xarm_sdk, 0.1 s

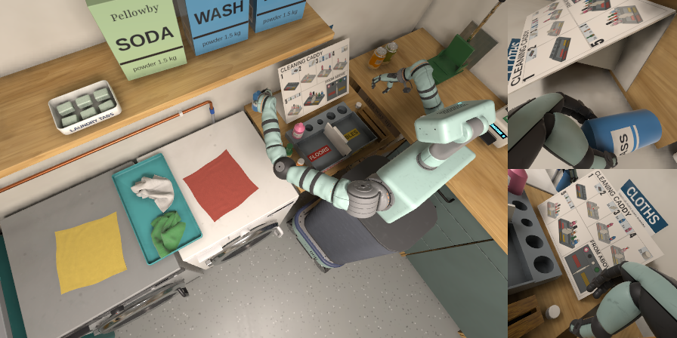R 399 -341 185, 0 0 -100, 94 34 0, 42, tips 13 12 104, 18 66 105, 3 67 105. L 708 157 143, 64 18 -75, -26 96 0, 45, tips 13 -9 105, 17 -66 105, 4 -67 105. Base. Camera 71 708 1234, 29 -26 -92, -58 -81 4
right.set_servo_cartesian([398.5, -340.7, 184.6, 179.9, -0.1, 110.0])
right.set_gripper_position(442)
right.move_thumb(12.5, 11.9, 104.4)
right.move_index(17.8, 66.4, 105.2)
right.move_middle(3.3, 66.5, 105.0)
left.set_servo_cartesian([707.9, 156.7, 142.7, 180.0, 41.8, -164.7])
left.set_gripper_position(473)
left.move_thumb(13.2, -9.1, 104.6)
left.move_index(17.5, -66.3, 105.5)
left.move_middle(3.7, -66.9, 105.1)
base.move(0.0, 0.0, 0.0)

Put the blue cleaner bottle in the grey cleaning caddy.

right.set_servo_cartesian([398.4, -340.7, 184.6, 179.9, -0.1, 110.0])
right.set_gripper_position(448)
right.move_thumb(12.6, 11.9, 104.5)
right.move_index(18.3, 66.0, 105.2)
right.move_middle(3.1, 66.8, 105.0)
left.set_servo_cartesian([671.4, 164.2, 168.0, 180.1, 41.7, -164.7])
left.set_gripper_position(315)
left.move_thumb(13.7, -29.0, 101.5)
left.move_index(16.9, -52.9, 103.2)
left.move_middle(4.0, -58.8, 103.2)
base.move(0.2, 0.0, 0.0)
